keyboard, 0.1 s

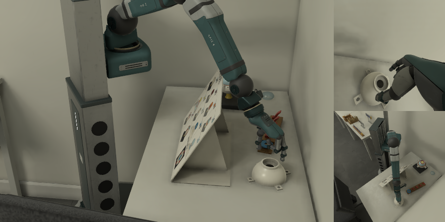R 320 793 1195, 5 100 5, 68 0 -74, 51, tips 15 2 124, 15 92 125, 6 44 74. Base. Camera 887, -1 47 88, 100 2 0

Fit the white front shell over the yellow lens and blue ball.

> f3 s1 q1 j1 x13 thumb 0 7 1 index 0 -8 1 middle 0 0 -2
